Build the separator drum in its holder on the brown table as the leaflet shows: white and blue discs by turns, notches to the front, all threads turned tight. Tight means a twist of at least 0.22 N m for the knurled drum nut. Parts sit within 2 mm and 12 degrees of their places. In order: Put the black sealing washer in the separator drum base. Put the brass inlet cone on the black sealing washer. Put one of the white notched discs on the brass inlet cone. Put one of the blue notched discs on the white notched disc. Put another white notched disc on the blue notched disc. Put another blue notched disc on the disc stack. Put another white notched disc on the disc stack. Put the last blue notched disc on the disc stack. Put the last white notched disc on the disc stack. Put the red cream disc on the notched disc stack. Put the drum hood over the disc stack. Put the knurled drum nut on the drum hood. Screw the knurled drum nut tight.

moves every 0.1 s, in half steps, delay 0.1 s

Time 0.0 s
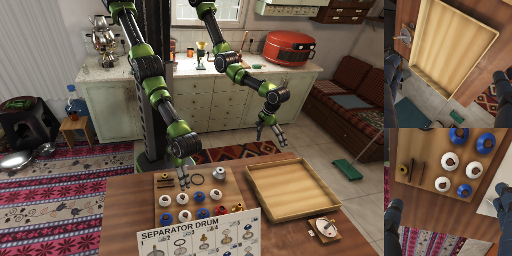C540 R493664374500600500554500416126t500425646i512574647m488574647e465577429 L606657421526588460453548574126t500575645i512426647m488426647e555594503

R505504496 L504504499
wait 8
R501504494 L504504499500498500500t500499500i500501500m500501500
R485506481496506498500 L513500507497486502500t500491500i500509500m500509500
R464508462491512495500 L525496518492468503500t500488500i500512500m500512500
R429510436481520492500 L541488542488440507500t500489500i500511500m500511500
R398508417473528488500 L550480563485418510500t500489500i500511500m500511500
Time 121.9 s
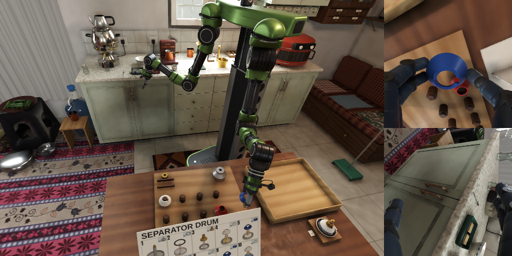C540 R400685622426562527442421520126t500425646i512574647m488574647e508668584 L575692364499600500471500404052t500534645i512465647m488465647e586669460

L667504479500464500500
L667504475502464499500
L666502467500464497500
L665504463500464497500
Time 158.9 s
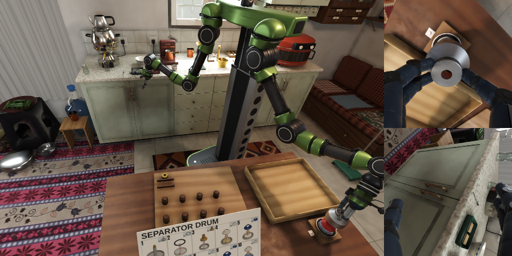C540 R400684621426562527442421520126t500425646i512574647m488574647e508668584 L662680342500600500429500429035t500526645i512474647m488474647e627643424

hold
L500500503
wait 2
L501512504502500499500
L501526504504500499500
L501544504
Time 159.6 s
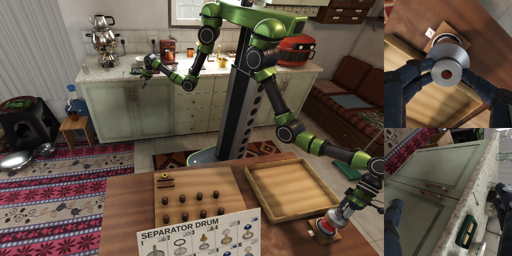C540 R400684621426562527442421520126t500425646i512574647m488574647e508668584 L662681342500600501429500429035t500526645i512474647m488474647e627643424

L501554504504500499500
L502558503
L501560502
L501556502
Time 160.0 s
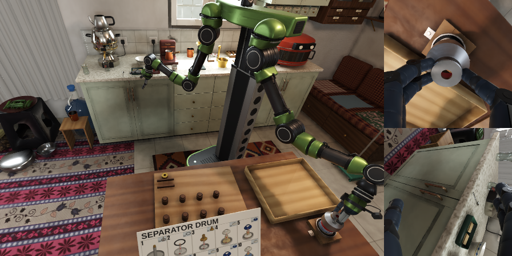C540 R401684621426562527442421520126t500425646i512574647m488574647e508668584 L662691343500600503429503429035t500526645i512474647m488474647e626644424

L500550503
L500534503500500500500
hold
hold
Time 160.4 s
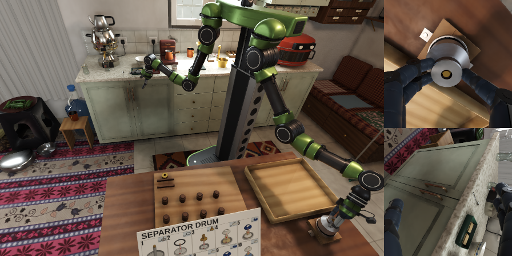C540 R401684621426562527442421520126t500425646i512574647m488574647e508668584 L662697343500600504429503429035t500526645i512474647m488474647e626644425

L501500502
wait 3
L501504502
L501506502
L501510502
L501510502
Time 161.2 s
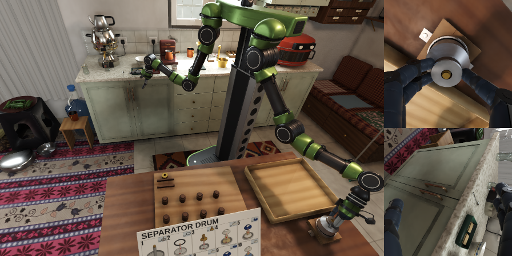C540 R400684621426562527442421520126t500425646i512574647m488574647e508668584 L662698343500600504429503429035t500526645i512474647m488474647e626644425

L502510503t500487496m500513496
L502508503
hold
hold
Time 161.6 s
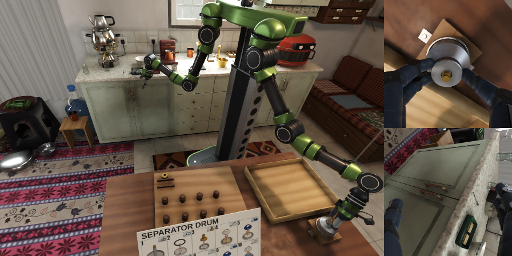C540 R400684621426562527442421520126t500425646i512574647m488574647e508668584 L662700343500600504429503429035t500526645i512474646m488474646e626644425

hold
Lt500493499i500506499m500506499
Lt500499500i500500501m500500501
L500500503t500501500i500498500m500498500
L498494501t500503500i500497500m500497500
L495476504t500504499i500496499m500497499
L483454508t500506500i500494500m500494500
L446450522499502498500m500495500
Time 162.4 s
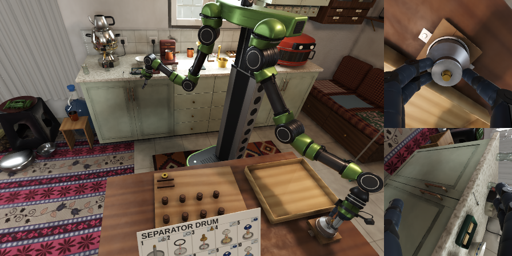C540 R401684621426562527442421520126t500425646i512574647m488574647e508668584 L662699343500600504429503429042t500529645i512471647m488471647e626644425

L403458539500506500500t500504501i500497500
L366478553500508500500
L347490558500510500500
L339500562500510500500
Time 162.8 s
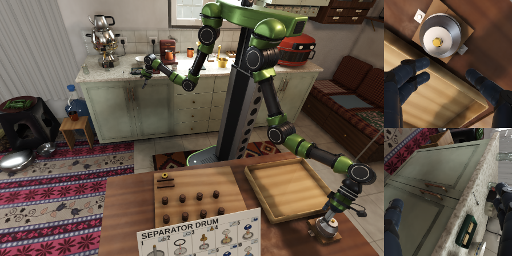C540 R401684621426562527442421520126t500425646i512574647m488574647e508668584 L646691348501600503427503431051t500535645i512466647m488466647e615655434

L338504563500510503500
L336506564500510503500
L336508564500510503500
L336506564501512502500
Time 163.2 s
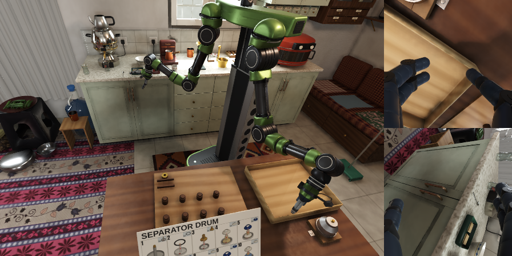C540 R400684621426562527442421520126t500425646i512574647m488574647e508668584 L623691357501600502424502435052t500535645i512466647m488466647e604663443

L338506563501512502500
L338506563500512503500
L338506563500512503500
L338506563500512503500
